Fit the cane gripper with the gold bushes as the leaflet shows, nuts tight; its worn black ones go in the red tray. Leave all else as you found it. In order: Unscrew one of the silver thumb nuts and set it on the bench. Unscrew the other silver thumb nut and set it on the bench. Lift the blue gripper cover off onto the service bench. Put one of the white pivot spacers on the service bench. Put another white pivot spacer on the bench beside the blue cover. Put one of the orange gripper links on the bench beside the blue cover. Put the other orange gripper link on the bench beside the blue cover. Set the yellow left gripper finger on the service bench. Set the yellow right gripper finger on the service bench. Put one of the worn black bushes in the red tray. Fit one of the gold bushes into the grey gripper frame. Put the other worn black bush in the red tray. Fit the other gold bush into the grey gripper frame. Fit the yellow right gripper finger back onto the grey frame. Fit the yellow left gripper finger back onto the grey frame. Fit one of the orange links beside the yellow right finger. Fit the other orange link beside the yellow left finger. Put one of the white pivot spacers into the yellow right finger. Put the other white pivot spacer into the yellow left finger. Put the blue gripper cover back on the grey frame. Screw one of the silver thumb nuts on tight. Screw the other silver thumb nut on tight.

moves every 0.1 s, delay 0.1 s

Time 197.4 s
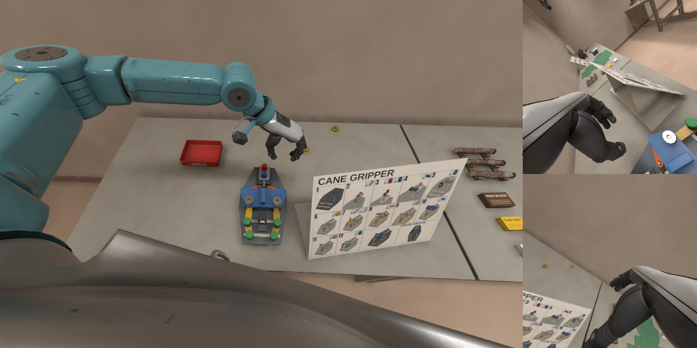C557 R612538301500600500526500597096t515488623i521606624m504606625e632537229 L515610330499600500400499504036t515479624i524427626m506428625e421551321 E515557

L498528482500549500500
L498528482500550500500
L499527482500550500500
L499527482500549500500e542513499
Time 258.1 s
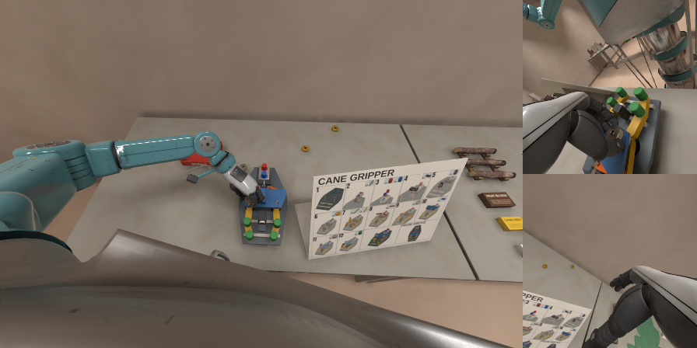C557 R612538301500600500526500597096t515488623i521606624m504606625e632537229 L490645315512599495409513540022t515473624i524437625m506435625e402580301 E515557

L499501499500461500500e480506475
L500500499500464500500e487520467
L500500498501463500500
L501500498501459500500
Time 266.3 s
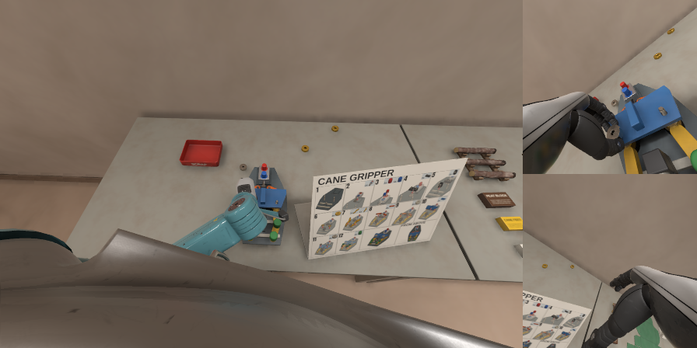C557 R612538301500600500526500597096t515488623i521606624m504606625e632537229 L490645315499599511520511403022t516473624i524437626m506436625e435617252 E515557

L500500499501480501500
L500500499500493501500
Le500500504
L499500499500500500500
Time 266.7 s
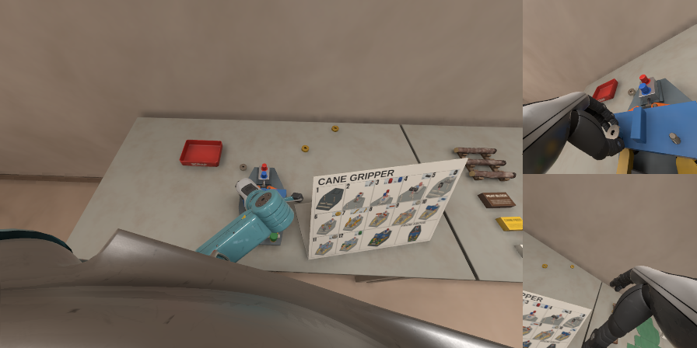C557 R612538301500600500526500597096t515488623i521606624m504606625e632537229 L490645315493599509560512421022t516473624i524437626m506436625e449617250 E515557

hold
hold
L500500500500503500500t500489497i499507498m500505498
L500499500500506500500t500499500i500501500m500501500
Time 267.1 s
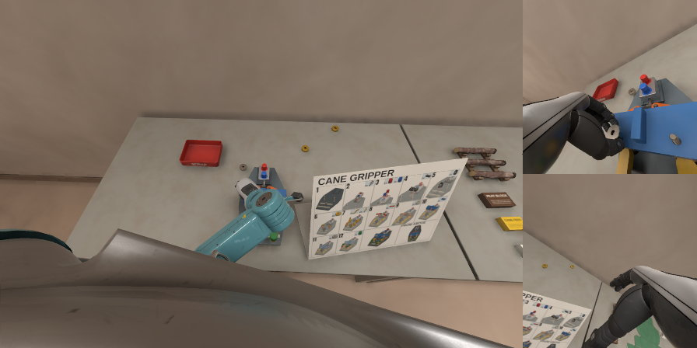C557 R612538301500600500526500597096t515488623i521606624m504606625e632537229 L490645315493599509560512421022t516473624i524437626m506436625e448617251 E515557

L499498499500516500500t500501500i500499500m500499500
L499497499499529500500t500501500i500498500m500498500
L499495500499543500500t499501500i500498500m500497500e445497510
L500494500500552500500t499502500i500498500m500497500e431489519
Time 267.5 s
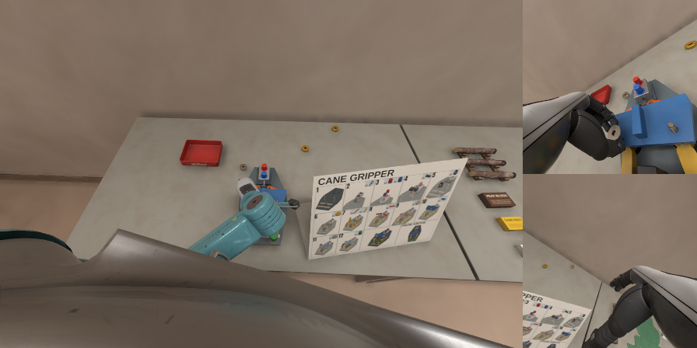C557 R612538301500600500526500597096t515488623i521606624m504606625e632537229 L489644315495599510541511409026t516476625i524435626m506435625e440617251 E515557

L500495500500558500500t499505500i500493500m500495500e424479528
L500497499499559500500e426468537
L499499499498559500500t499501500i499496500
L500500500498559499500t500499500
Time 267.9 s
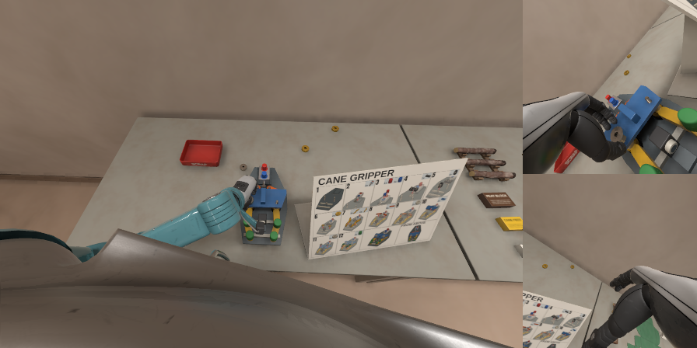C557 R612538301500600500526500597096t515488623i521606624m504606625e632537229 L490642315502599511464511407036t515480625i524429626m506430625e411609263 E515557

L499500500498555499500i500500499
L499499501499550499500
L499499502499547499500t500499500
L499499503499545500500
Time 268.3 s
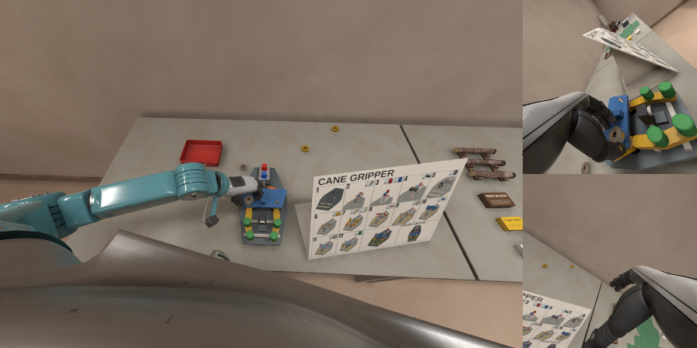C557 R612538301500600500526500597096t515488623i521606624m504606625e632537229 L490643314507600505408509461036t515479625i524428625m506429625e395590283 E515557

L499499503499545500500e513483532
L500499502499549500500
L502498501499554500500
L502498501499557500500
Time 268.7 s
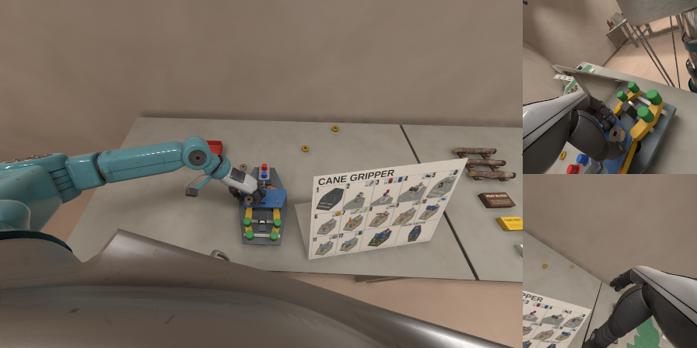C557 R612538301500600500526500597096t515488623i521606624m504606625e632537229 L489643315507600499404507527035t515478625i524428625m506429625e399582297 E515557

L502499500499559500500
L502500500499559501500
L502500500500559501500
L502502500500558501500
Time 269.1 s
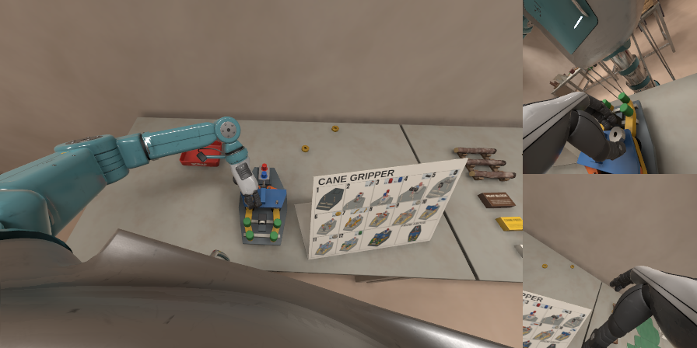C557 R612538301500600500526500597096t515488623i521606624m504606625e632537229 L489643315504600493455508589035t515478625i524428625m506429625e420583308 E515557

L502504500500557501500e553491513
L501504500500548501500e543488510
L501503500501537501500e530486508
L500502500501522500500
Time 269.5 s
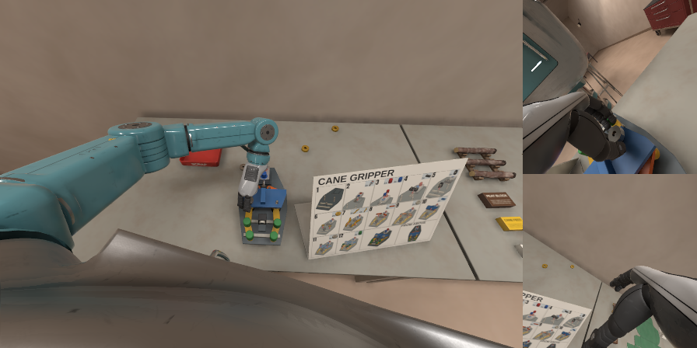C557 R612538301500600500526500597096t515488623i521606624m504606625e632537229 L489644315498600492531508595035t515478625i524428625m506429625e441579314 E515557

L500501500500509500500
hold
hold
Lt500498500i500501500m500502500
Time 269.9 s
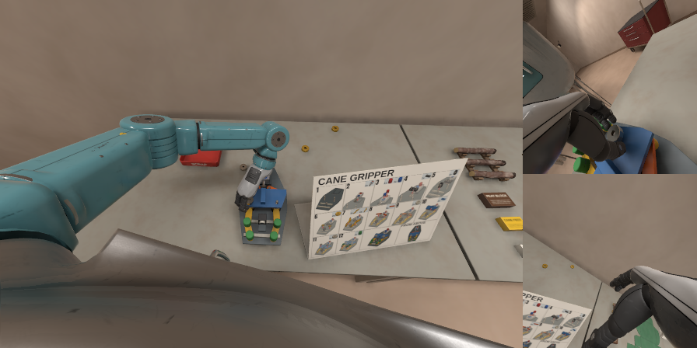C557 R612538301500600500526500597096t515488623i521606624m504606625e632537229 L490645315496600493549508587035t515478625i524428625m506429625e445577315 E515557

Lt500494500i500504500m500505500
hold
Lt500495500i500504500m500505500
L500500500t500500499i500504500m500505500
Li500504500m500505500
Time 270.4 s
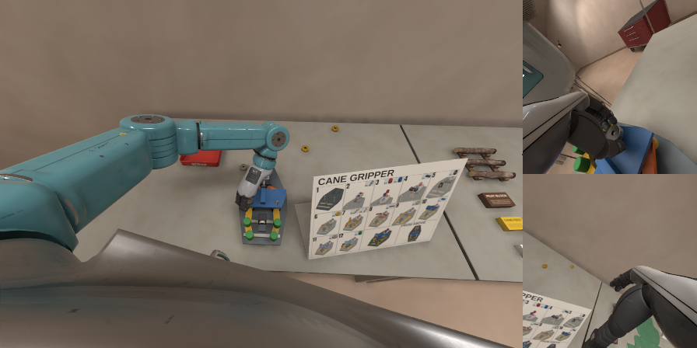C557 R612538301500600500526500597096t515488623i521606624m504606625e632537229 L490645315496600493549507587028t515475625i524431625m506433625e445577315 E515557

Li500504500m500500499
Li500504500m500499499
Li499500500m500501499
Lt500493499i499502499m500505499
Lt501486497i499506498m500509498
Lt501485496i499507498
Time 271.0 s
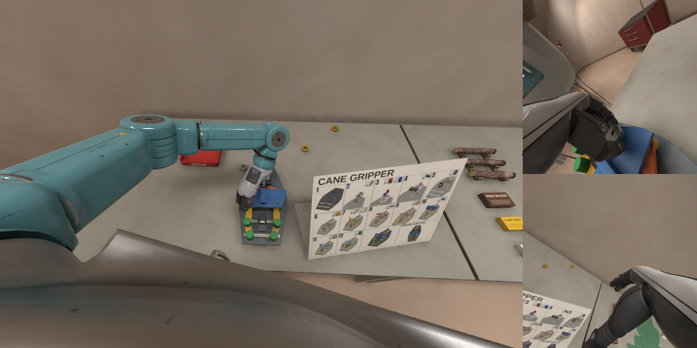C557 R612538301500600500526500597096t515488623i521606624m504606625e632537229 L490645315496600493549508587026t515476624i524435625m506435625e445577315 E515557

L500500500500499500500t501487497
L500500500500489500500
L500500500500475500500m500508497
L499500500500461500500
L499500500500450500500e457505494
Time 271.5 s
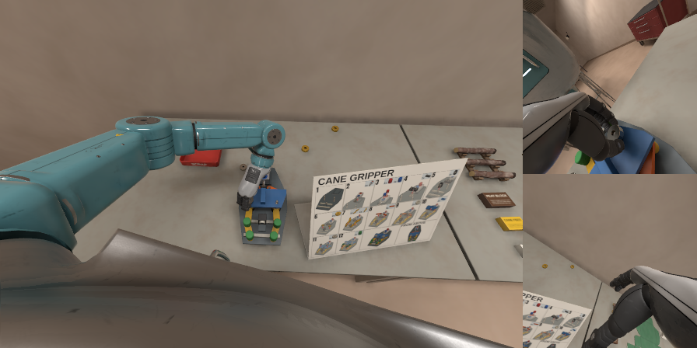C557 R612538301500600500526500597096t515488623i521606624m504606625e632537229 L490645315497600493534508594023t515474624i524436625m506436626e442578315 E515557

L499500500500443500500t501486497
L499500500500441500500t502484496i499507498m499509496
L499500500500441500500t502482495i499508498m499510496
L499500500500441500500t502481495e445499475
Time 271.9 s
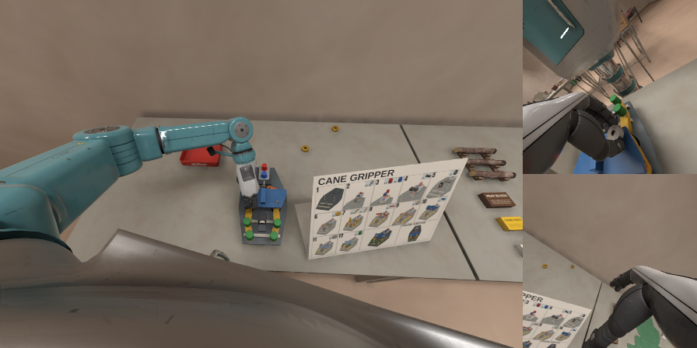C557 R612538301500600500526500597096t515488623i521606624m504606625e632537229 L490644315503600494458507590023t515474624i524436625m506436625e421581310 E515557

L498500500500442499500
L498501499500445499500e458502469
L499501499500448499500e469517460
L500500498500450500500e481531451
